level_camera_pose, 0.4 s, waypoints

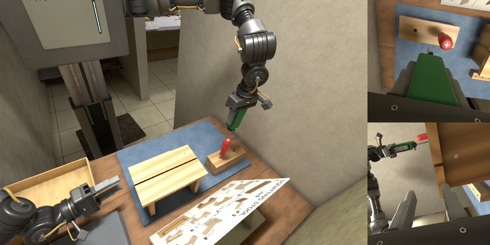R -175 555 279, 79 0 61, 0 100 0, 42. L 245 440 511, -1 100 2, -89 0 -46, 42. Base. Camera 723, 6 68 73, 100 -9 0
R456639320579500561500600500042 L561610378499600502411500454042 B500500500

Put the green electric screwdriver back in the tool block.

L576615378500600499414500449032
